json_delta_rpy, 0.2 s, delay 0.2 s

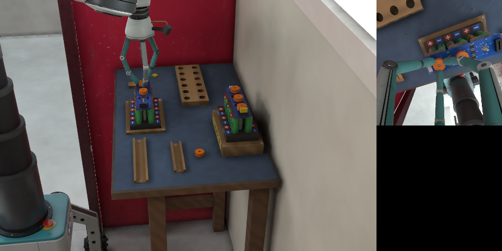R 435 18 99, 0 0 -100, -77 -64 0, 18, tips 0 -15 199, 13 8 199, -13 9 199. Camera 410 -1320 804, 10 83 -55, 99 -12 -1

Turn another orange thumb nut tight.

{"arm": {"position": {"x": 0.5, "y": 0.0, "z": -0.1}, "rotation": {"roll": 0.1, "pitch": 0.1, "yaw": -22.9}, "grip": 0.02}}
